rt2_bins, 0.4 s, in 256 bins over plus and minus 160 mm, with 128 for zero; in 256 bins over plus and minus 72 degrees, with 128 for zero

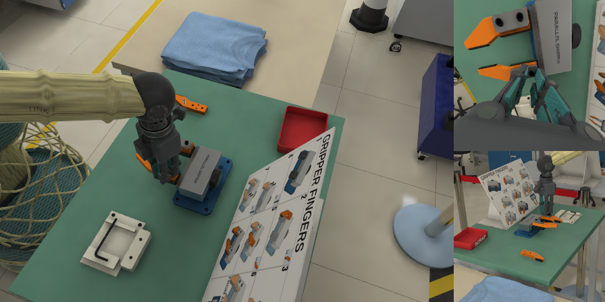R 776 -37 100, 0 0 -100, 89 -45 0, 17. Camera 1060 -401 787, -21 55 -81, 92 38 2

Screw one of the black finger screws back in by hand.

0 136 127 129 128 129 198 202
